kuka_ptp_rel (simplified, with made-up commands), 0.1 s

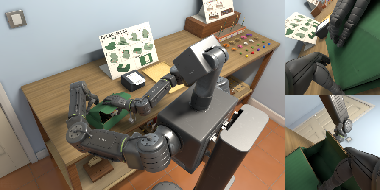R joints 66 29 -100 119 -12 -75 83, 504 12 907, 59 6 -81, 74 38 56, 81, tips 13 -10 103, 18 90 104, 4 89 105, -10 89 102, -24 87 86. L joints 67 20 -68 64 81 -69 -37, 602 62 871, -4 16 -99, -29 94 17, 81, tips 10 10 103, 15 -90 104, 3 -89 105, -10 -90 103, -24 -87 86. Torso joints 708. Base. Camera -147 551 1770, 47 -57 -67, -74 -67 5

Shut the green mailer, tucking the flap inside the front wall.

R: PTP_REL {A1 0.77, A2 0.23, A3 0.73, A4 -0.71, A5 4.48, A6 1.77, A7 -1.49}
R: GRIP(58.8)
R: SET_thumb({thumb_x 0.0, thumb_y 14.2, thumb_z 0.4})
R: SET_index({index_x -0.2, index_y -7.9, index_z 1.6})
R: SET_middle({middle_x 0.0, middle_y -3.9, middle_z 0.0})
L: PTP_REL {A1 0.01, A2 -0.07, A3 0.01, A4 -0.18, A5 0.04, A6 0.00, A7 -0.12}
L: GRIP(72.5)
